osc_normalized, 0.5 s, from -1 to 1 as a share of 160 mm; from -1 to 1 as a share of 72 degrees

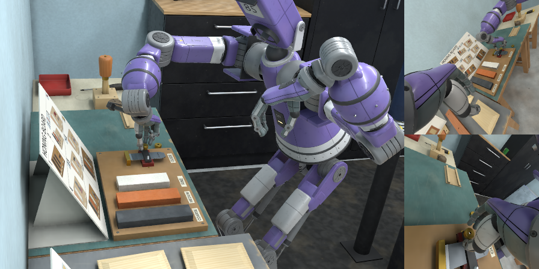R 489 -127 60, -1 0 -100, -78 -62 0, 33, tips 15 23 124, 23 70 125, 6 70 125, -10 40 66. L 421 382 340, 0 0 -100, -65 76 0, 30, tips 15 -24 124, 21 -69 126, 4 -69 125, -12 -70 122. Base. Camera 1142 1139 834, -51 -73 -45, -85 53 9

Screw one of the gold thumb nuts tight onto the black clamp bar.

[-0.001, -0.004, -0.003, 0.002, -0.001, 0.001, 0.73, 0.001, 0.069, 0.000, 0.000, -0.070, 0.000, 0.002, -0.070, 0.000, 0.000, 0.000, 0.000, 0.000, 0.000, 0.000, 0.000, 0.000, 0.000, 0.37, 0.000, 0.000, 0.000, 0.000, 0.000, 0.000, 0.000, 0.000, 0.000, 0.000, 0.000, 0.000, 0.000, 0.000, 0.000]
